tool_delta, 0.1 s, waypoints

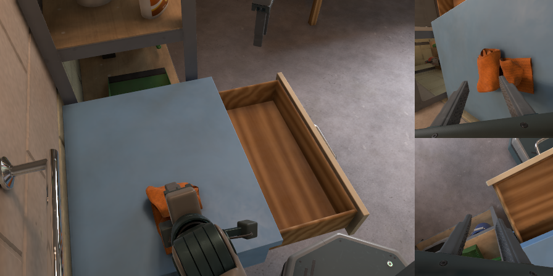R 157 651 897, 0 100 0, -32 0 -95, 50. L -62 651 343, -23 71 67, 24 71 -67, 62. Base. Camera 1604, 0 79 62, 100 0 0

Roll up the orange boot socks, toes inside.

R499499501500500500500 L496471520439500504506 B500500500
